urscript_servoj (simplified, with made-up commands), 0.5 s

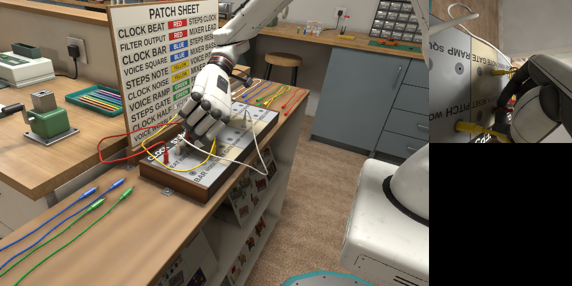R joints 14 30 105 -105 -89 18, 579 69 52, 43 43 -79, -71 71 0, 0, tips 22 53 154, 26 78 158, 9 64 89, -14 61 79, -31 60 72. Torso joints 459. Base. Camera 234 579 421, 40 -76 -51, -87 -50 6
servoj([0.2364, 0.5284, 1.8273, -1.8310, -1.5529, 0.3128])
rq_move(255)
set_thumb([0.022, 0.053, 0.154])
set_index([0.026, 0.078, 0.158])
set_middle([0.009, 0.064, 0.089])
set_ring([-0.014, 0.061, 0.079])
set_little([-0.031, 0.060, 0.072])
set_torso([0.459])
set_base([0.000, 0.000, 0.0000])

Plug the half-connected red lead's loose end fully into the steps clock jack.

servoj([0.2366, 0.5405, 1.8290, -1.8340, -1.5410, 0.2958])
set_thumb([0.027, 0.071, 0.145])
set_index([0.030, 0.059, 0.147])
set_middle([0.009, 0.064, 0.090])
set_ring([-0.015, 0.061, 0.080])
set_little([-0.031, 0.060, 0.073])
